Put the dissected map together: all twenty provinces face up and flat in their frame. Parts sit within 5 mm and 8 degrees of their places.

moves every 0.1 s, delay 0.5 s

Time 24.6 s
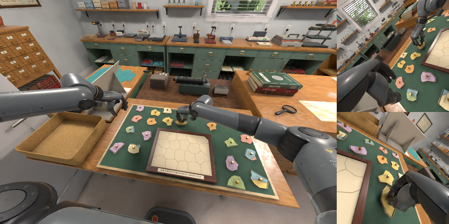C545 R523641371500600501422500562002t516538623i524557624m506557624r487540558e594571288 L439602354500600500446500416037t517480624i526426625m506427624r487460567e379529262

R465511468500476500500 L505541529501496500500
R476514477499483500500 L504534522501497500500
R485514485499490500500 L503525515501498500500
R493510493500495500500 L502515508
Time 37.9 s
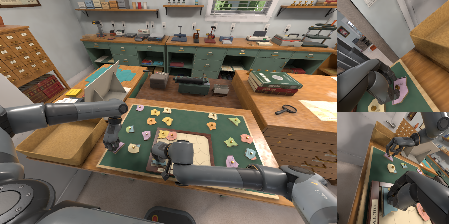C545 R490641307500600500424500565002t516539624i524556625m506558624r487542556e596596269 L428642328500600501516499599021t517472624i525435625m506435625r487460566e389553290

R498503499 Lt500499499i500503499m500501499
R499503499 Lt500495498i500504498m500501499r500500499
Lt501491497i500506498m500502498r500500497
Lt501489497i499507498m500504498
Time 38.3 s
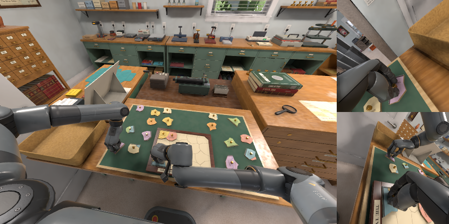C545 R489643306500600500424500564002t516539624i524556625m506558624r487542556e595597269 L427645328499600501516499599010t517468624i525440625m506442625r487460566e390554292

Lr500500497
Lr500500497
Lt501490497i499507497
Lm500501500r500500497
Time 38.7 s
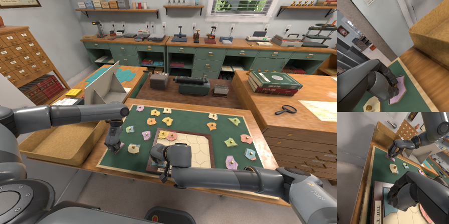C545 R488644306500600500424500565001t516539623i524556624m506559625r486543556e594598269 L427645328499600500516500599005t517466623i524443625m506446624r487460566e390554292

Rt501508498i500496499m500495498 L500503500
R499502500t500503499i500499499m500498499 L500499500r500499497
R500502500t500499500i500501500m500501500 L500496500
Rt500499500i500502500m500502500 L499492500
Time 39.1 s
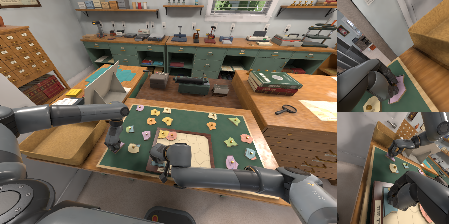C545 R488643306500600500424500565001t516539623i524555624m506559625r486543556e594598269 L427645329499600501516500599002t517465623i524443625m506449622r487460562e390554292

Rt500498500i500502500m500502500 L499489500i499508497r500499498
Rt500498500i500503500m500502500 L501488500
R500501500t501493500i501506500m500505500r500499502 L502487500
R500494499t501486500i501510500m500510500r500499505 L503485500
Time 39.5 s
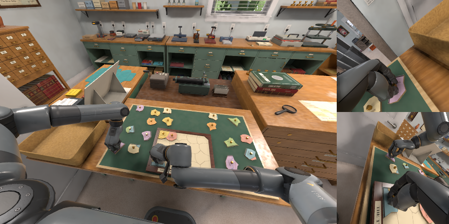C545 R488643306500600500424500565002t516538624i524555624m506558624r486543556e595598269 L428645328500600501516499599002t517464623i524443625m506449623r487459559e390554292

R501486499t501484500m500508500r500497506 L504483499
R504478500500499500500t501491500m500503500r500498506 L508483498499499500500
R509476501500497500500t500499500i500502500r500499505e511483506 L513483497
R520481501500495500500r500500504e522477500 L521485496500498500500
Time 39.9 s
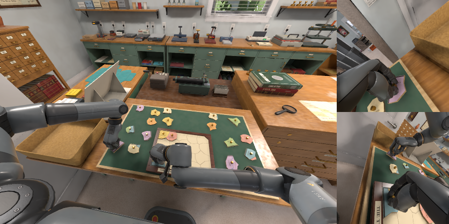C545 R488643306500600500424500565007t516537623i525559624m506562625r486543556e595598269 L428641328500600501516499599002t516464623i524443624m506449623r487458556e389552291

R533486503500492500500e532472491 L529488494500497500500
R548492504500489500500 L541492490500496500500
R559495506500486500500 L553495488500495500500
R567499506499484500500 L562498486500494500500
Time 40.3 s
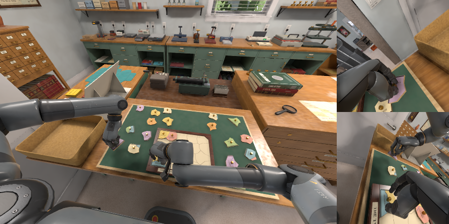C545 R489637306500600500423500564030t517522623i525568624m506570625r487540563e596596270 L430634328500600500515500599002t516464623i524443624m506449623r487458556e388549290

R570500507499483500500 L566499485500493499500e523510524
R570500507500483500500 L567500484500493499500e529511526
R570500508500483500500 L568500484500493499500e533514526
R571500508500483500500 L568500484500493499500e536514525
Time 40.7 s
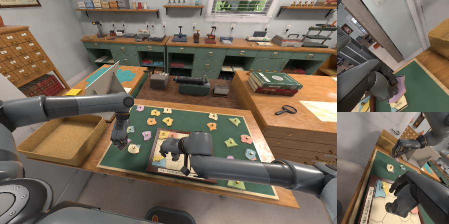C545 R506632307500600500415500553027t517525623i525568624m506569625r487540566e609584266 L444629324499600501510499599002t516464623i524443624m506449623r487458556e391549292

R571499508500483500500 L569500484500493499500e541513524
R570500507499482499500 L568500484500493499500e543513521
R571500507499482499500 L569500485500493499500e546514518
R571501507499482500500 L568500485500493499500e549512515
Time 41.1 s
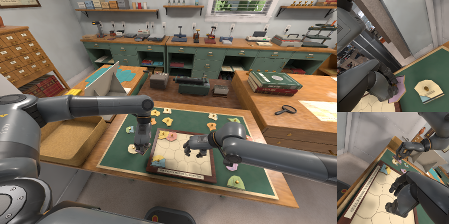C545 R535632309500600500405500530027t517525623i525568624m506569625r487540567e624560252 L472629317499600500501500600002t516464623i524443624m506449623r487458556e400554303

R571502506499482500500 L568501485500493499500e553510512
R569503506499483500500 L567503485500493499500e552510507
R567506506499484499500 L564506485501493499500e553510503
R558511505499485499500 L555511487501494499500e548509499
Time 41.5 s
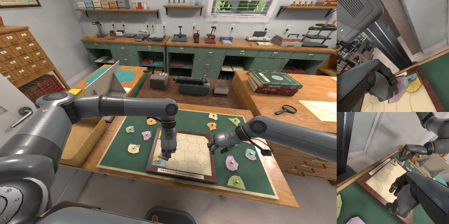C545 R565631312500600500400500505027t517525623i525568624m506569625r487540567e627548243 L501629310499600500491500600002t516464623i524443624m506449623r487458556e418560313

R547515504499488499500 L543515491500496499500t503491498i499508498m500502499r500499500
R533517503499491499500 L529518495500497499500
R520518502500494499500 L517519497
R508513501 L507514499501499499500t502490497i499510497m500503499
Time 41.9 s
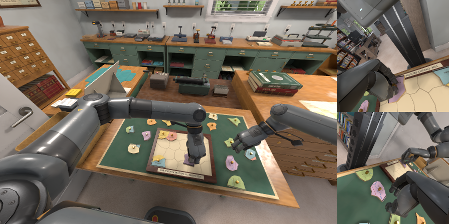C545 R594632315499600500402499480027t517525623i525568624m506569625r487540567e627549243 L530629303499600499481500598002t516464623i524443624m506449623r487458556e440565318

R502507500 L502508500t501491497i499509497
Lt501493498i499508497m500501500
R500501499
hold
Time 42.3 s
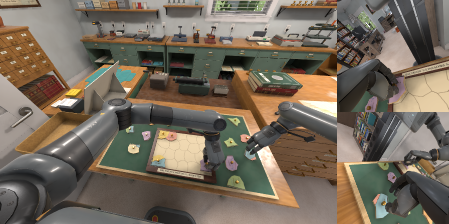C545 R612638316498600500406498465027t517525623i525568624m506569625r487540567e625555249 L546636299498600499475500597001t517464623i524443625m506449623r486457556e457569316

hold
R499504499499500499500t500502500i500499500m500497500 L499499501498497501500
R499509498t500505500i500496500m500495500 L498499501496494501500
R499512499m500495500 L497503501496496501500
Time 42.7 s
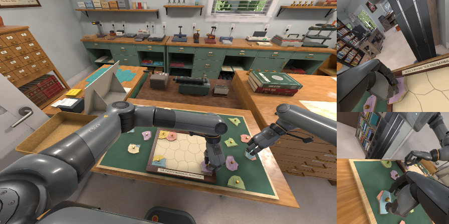C545 R614640317499600500407499464027t517525623i525568624m506569625r487540567e625557250 L548639299499600500475500597001t517464623i524444625m506450623r486457556e460571315

R500511499t500504500i500496500m500495500 L498506500
R500508500t500504500i500496500m500495500 L499507499500500500500
R500505500t500504500i500496500m500495500 L500506499
Rt500504500i500496500m500495500 L501504498
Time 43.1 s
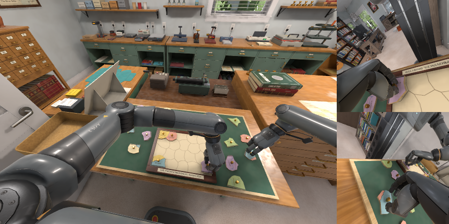C545 R614642316500600499407500464025t517526623i525568624m506567625r487540567e625557251 L547638299498600498472501596001t517465623i524444625m506450623r486457556e460571316

Rt500504500i500496500m500495500 L503502496
Rt500504500i500496500m500494500 L503501496
Rt500504500i500496500m500494499 L502501497
Rt500499500i500496500m500500499 L501502499
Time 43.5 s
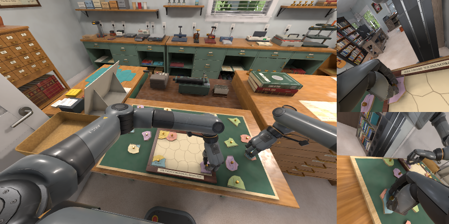C545 R614646316500600499407500464014t517531623i525562624m506561625r487540567e624560251 L547641299498600496470504595001t517465623i524444625m506450623r486457556e459573315

Rt500502499i500499500m500498499 L501502499
Rt501507498i500498499m500496498r500500499 Lt502490497i499508497
Rt501511497m500495498r500500497 Lt502489497m500501500
Li499509497
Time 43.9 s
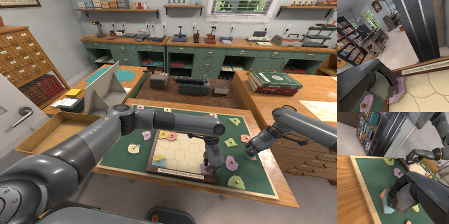C545 R614646316500600499407500464005t517535624i524558624m506555625r487540567e624560251 L548642298498600496470504595001t517465623i524444625m506450623r486457556e460574315

Rt500508498i500496499r500500497 Lm500501499
Ri500495498r500500497
Rr500500497
hold
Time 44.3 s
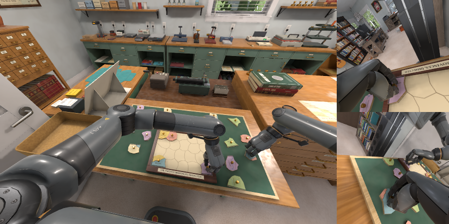C545 R614646316500600499407500464003t517535624i524557625m506554624r487540566e624560251 L548642298498600496470503595001t517465623i524444625m506450623r486457556e460574315

R501500499m500497499r500500497
hold
hold
Rr500501498
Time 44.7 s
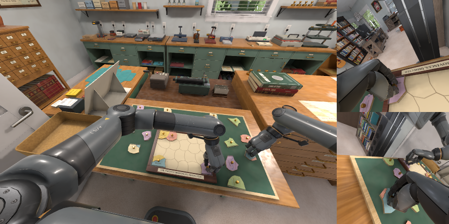C545 R614646316500600499407500464002t517537623i524557624m506553624r487540562e624560251 L548642298498600496470503595001t517465624i524444625m506450622r486457556e460574315

hold
R500499500 Lt501494498i500504498
R500495500r500502499 L500502500t500501500i500501500m500501500
R500492500 Li500499500m500499500
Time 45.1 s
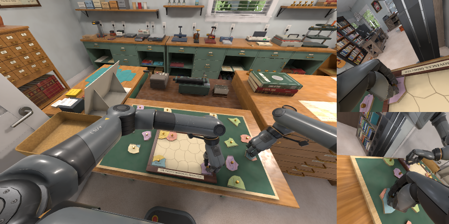C545 R614646316500600499407500464002t517537624i524557624m506553625r487540559e624560251 L548642298498600496470503595001t517465624i524444625m506450622r486457556e460574315

R501491500 Lt500502500i500498500m500498500
R500491500 Lt500502500i500498500m500497500
R499490500 Lt500503500i500497500m500496500
R498488500500499500500 L500498500t500510500i501491499m500488501r500501504
R497485500500498500500 L500491500t499514500i501490499m500485501r500503506
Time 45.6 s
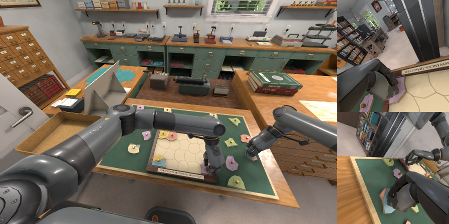C545 R614645316500600499407500464002t517537623i524557624m506553625r487542557e624559251 L548642298498600496470503595002t517466623i524443625m506450623r486457556e460574315

R493484499500496500500 L498483501t499510500m500488502r500503507e496490504
R489484498500495500500 L494479503500499500500t500502500r500501505e492486506
R483486498500491500500 L486480508500497500500t500497500r500500504
R476488497500487500500 L476485514500495500500m500499500r500500503
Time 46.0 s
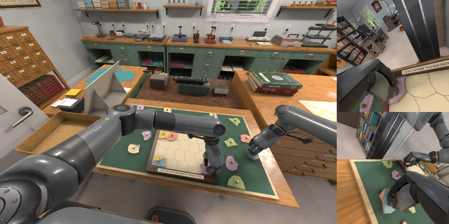C545 R614641316500600499407500464002t517537623i524557624m506553625r486543556e625557250 L548642298498600496470503595007t517467623i525440625m506446622r486457556e460574315

R464491496500481500500 L465490522500493500500
R452494495500475500500e496500513 L453495528500490500500
R441497494500469500500e492505522 L445498532501489500500
R434498493500465500500t501509497i500495498e488509529 L442499535501489500500
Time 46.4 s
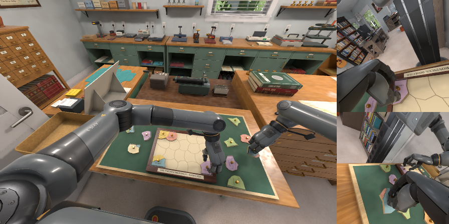C545 R610634315500600500409500458002t517537623i524557624m506553625r486543556e625554249 L546635299498600496469503595029t517478623i526431624m506432624r487460564e458570316

R431499492500464500500t501510496i500494498 L441500536501488500500
R432500492500464500500t501511496m500496498 L441501536500488500500e452490485
R431500492500463500500 L441500536501488500500e457489483
R431500492500463501500 L441500536501488501500e462488482
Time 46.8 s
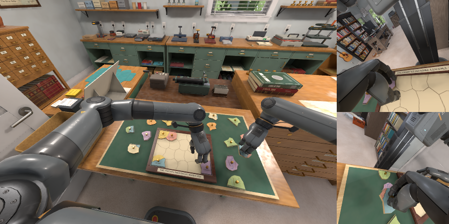C545 R593631314500600500427500432002t517537623i524557624m506553625r486543556e624554252 L530631309499600496457503590027t517475623i526431624m506432624r487460566e441567318

R431500492500463501500i499493498e458507547 L441501535501489501500e469491482
R431500492500463500500e448491550 L442502534501489500500e472492483
R432501492500464500500e439481549 L447507531501489500500e478495485
R433503492500465501500e434480542 L455511527501491501500
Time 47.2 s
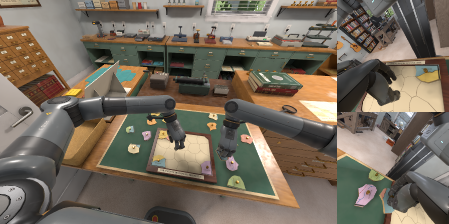C545 R564630311500600500473500404002t517537623i524557624m506553625r486543556e618559265 L505631324501600498442502581027t517475623i526431624m506432624r487460566e419563313

R440507493500468501500e435487531 L468514519500494501500
R451512494500473501500e441500520 L480514513500496501500
R464516496500480501500e457509510 L489512507500497501500
R477517498500487501500e472511504 L496507502501499500500
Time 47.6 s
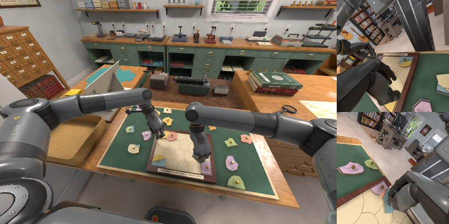C545 R534631308499600500528500404001t517537623i524557625m506553625r486543556e600562286 L480632340501600499429501570027t517475623i526431624m506432624r487460566e404559305

R488515498500493501500e482508502 L500504500501500500500
R496509499t500508498m500497499e494505500
R499504500t500506498i500495498m500498499
hold
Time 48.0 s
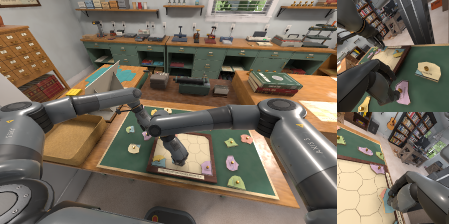C545 R511635305500600498567499425001t517537623i524557625m506553624r486543556e573557300 L469638347500600499423501564027t517475623i526431624m506432624r487460566e401560302

Rt501507498
hold
hold
R499502500499501498500e494499501 L501504500t500496500i500504500m500505500
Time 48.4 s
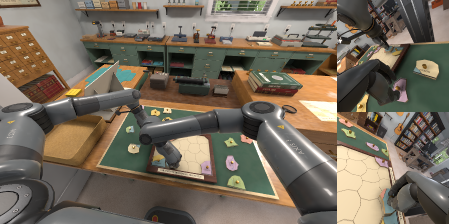C545 R506640305499600498573500432002t517537623i524557625m506553625r486543556e564560301 L468640348500600500423500563027t517475623i526431624m506432624r487460566e400561302

R498504500498502496500e488496502 L501509500
R498505500498502497500e488495502 L500512500t500496500i500504500m500505500
R499504500e494496501 L499511500t500497500i500504500m500505500
R499504499e494497501 L500508499t500497500i500504500m500505500
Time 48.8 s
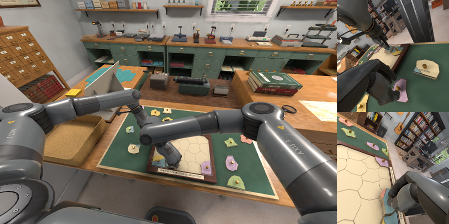C545 R506640305499600498573500432002t517537623i524557624m506554625r486543556e564561301 L468640348500600500423500563027t517475623i526431624m506432624r487460566e400561302

R497502497e496501500 L501504499t500497500i500504500m500505500
R496501497e497501500 Lt500496500i500504500m500505500
R497501498 L500500500t500496500i500504500m500505500
R498502499 Lt500496500i500504500m500505500
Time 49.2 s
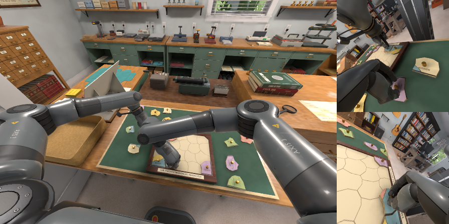C545 R505642305502600496571496430002t517537623i524557624m506554625r486543556e561559302 L468643348500600500423500563018t517471623i525435624m506437624r487460566e401562302

R499502499t501509498i500494498 Lt500496500i500505500m500505500
Rt501510497m500497499 Lt500501500i500505500m500501500
Ri499493497 Lt500496499i500501499m500501499
Rt501510496 Lt501491497i500502498m500503498r500499498
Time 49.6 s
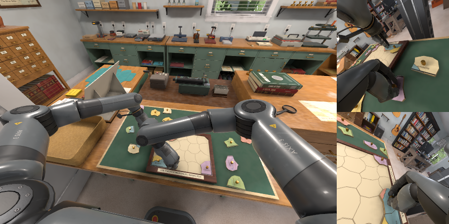C545 R504643304502600496571496430002t517537623i524557624m506553624r486543556e559559302 L468645348500600500423500563009t517467623i525440625m506443625r487460566e401563302

Lt501488496i500502498r500500497
Rm500497499 Lt501493498
Li500505499r500500497
Rt501508498i500494498m500498499 Lm500503499r500500497
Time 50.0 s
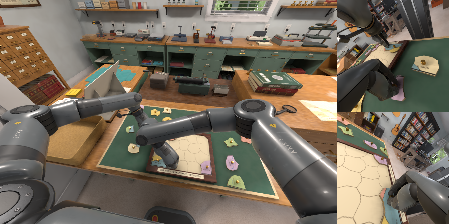C545 R504643304502600496571496430002t517537623i524557624m506553624r486543556e559559302 L468645348500600500423500563005t517467624i524444625m506447625r487460566e401563302

R500501499t500503500i500498500m500499500 L500497500t501494498i500506498r500500497
R501501499t500499500i500501500m500501500 L500494500
Rt500499500i500501500m500502500 L500492500t501493498r500500497
Rt500498500i500502500m500503500 L500492500
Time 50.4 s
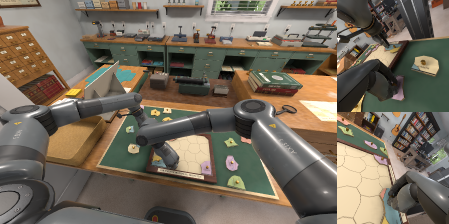C545 R504643304502600496571496430001t517537623i524557624m506553625r486543556e559559302 L468645348500600500423500563002t517463623i524442624m506448624r487460564e401563302

Rt500498500i500502500m500503500 L500492500
R500500500t500494500i501506500m500508500r500499502 L500492500r500499498
R500494499t500487500i501510500m500513500r500499505 L501490500
R500487499t500486500i501507500r500497506 L503488500500499500500
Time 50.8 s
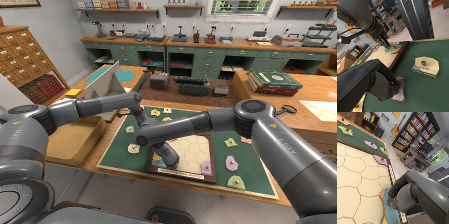C545 R504643304502600496571496430003t517536623i525558624m506553625r486543556e559559302 L468643348500600500423500563002t517464623i524443624m506448624r487460560e401563302

R503482499500503500500t500494500r500498506 L504486499500498500500r500498499
R507481498500507500500t499500500r500499505 L505485499500497500500
R515484495500514500500t500502500r500500504 L510487499500496500500
R524488493500522500500 L516490498500493500500
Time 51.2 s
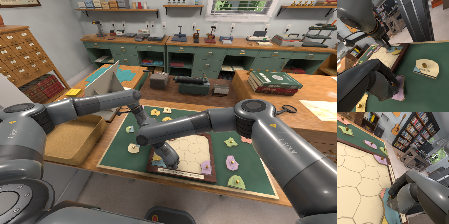C545 R504643304502600496571496430012t517532623i525563624m506560625r487542557e559559302 L468640348500600500423500563002t517464623i524443624m506448624r487459557e400561302

R535493491500532500500e550491489 L523491497500490500500
R542496489500539500500e561489481 L528492497500488500500e503496503
R547498487501543500500e569490470 L536494496500484500500e504496504
R548499486501545500500e569490461 L544496495500481499500e508497507
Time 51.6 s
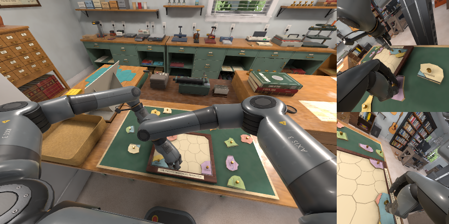C545 R506635303502600496566496425028t517524623i525568624m506569625r487540565e563556302 L470634348500600500420500561002t517464623i524443624m506448624r486457556e400559301

R548500486500546500500e565489452 L551498494500477499500t500492498
R548500487500545500500e559485443 L555499493501475500500t501491497i500506498m500503498
R548500487500545500500e553483434 L559500492501473499500t501489497
R548500487500545500500e542481431 L561500492501472499500i499507498
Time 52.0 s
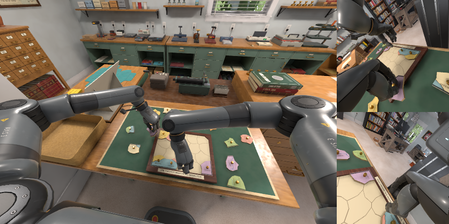C545 R521633299500600497522497403027t517524623i525568624m506569625r487540567e583552297 L480631346500600500412500547002t517464623i524443624m506448624r486457556e400558301

R549500487500546500500 L562499492501472499500t501490497e529511516
R549500487500546500500 L563499492501472498500
R548502487500545499500 L561502491501473498500
R545504488500543499500 L558504492501474499500
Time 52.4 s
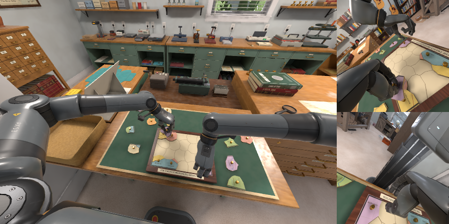C545 R541633293499600499456498410027t517524623i525568624m506569625r487540567e611547276 L502630344499600499401499515001t517464623i524443624m506448624r486457556e405556305

R539508490500537499500 L550509495501477499500
R532511492500529499500 L540513496502481499500
R522513494500520500500 L526516498502487500500
R513513497500513500500 L515517499501492500500
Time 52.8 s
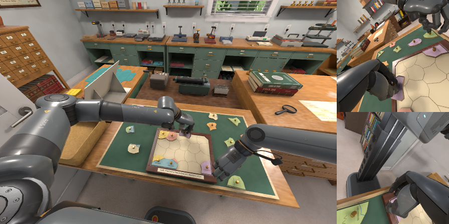C545 R562633288499600500409499458027t517524623i525568624m506569625r487540567e625538245 L528630340500600499403500474001t517463623i524442625m506449624r486457556e417561312

R506510499 L507512500500496500500
R502506500 L502507500
R500502500500500500500
hold
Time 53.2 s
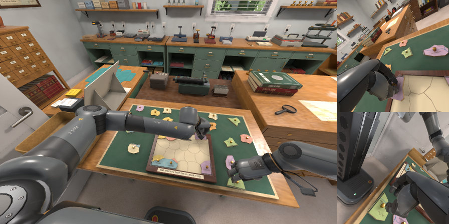C545 R577636283500600500400500507027t517524623i525568624m506569625r487540567e625532223 L548634337501600500416501446001t517463623i524442625m506449624r486457556e434574315

hold
R499504499500500499500t500502500i500498500m500497500 L498503499501497498500
R499509499t500504500i500496500m500495500 L496506499501495496500
R499511500m500495500 L496507499
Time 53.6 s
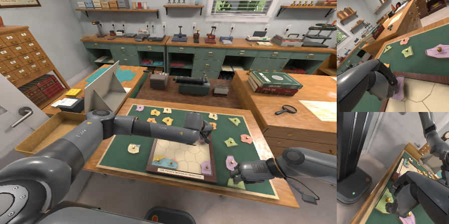C545 R580640282500600500401500515027t517524623i525568624m506569625r487540567e625531221 L550638337501600500418501442001t517463623i524442625m506449624r486457556e440579313

R499511501t500503501i500496501m500495500 L499506501500499498500
R500508500t500503500i500496500m500495500 L502505502e502499500
R500505499t500504500i500495500m500495500 L503503502
Rt500505500i499494500m500495500 L503501502i499509497m500502500
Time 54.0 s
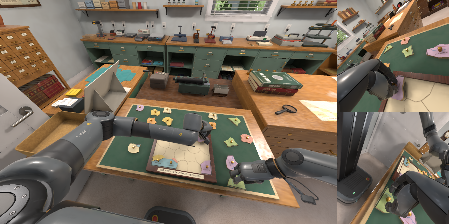C545 R580641282500600500401500516025t517525623i525567624m506567625r487540567e625532222 L550639337503600501420503440001t517463623i524442625m506449624r486457556e439580313

Ri500495500m500495500 L502501501
R500499500t500504500i499494500m500494500 L501501501
Rt500505500i499494500m500494500
Rt500501499i500499499m500499499 L500502500
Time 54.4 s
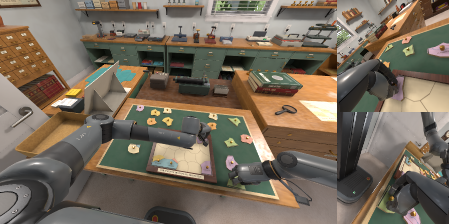C545 R580646282500600500401500516015t517529624i525562625m506561625r487540567e626534224 L550642338505600501421505438001t517463623i524442625m506449624r486457556e438583311

Rt500506498i500498498m500498498r500500499
Rt501510496i500496497m500497497r500500497
Rt501512496i500495498m500495497
Rt501511497r500500497
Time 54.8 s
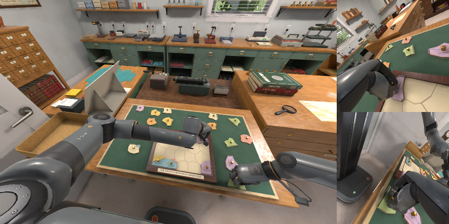C545 R580646282500600500401500516005t517534624i524556625m506555625r487540567e626534225 L551642338505600501421505439001t517463623i524443625m506449624r486457556e439583312

Rr500500497
Rr500500497 Lt501492498i500506498m500501500
R500497500t501509497i500495498r500500497 Lt500497499i500502499m500501500
R500494500 L499501500t500501500i500499500m500499500
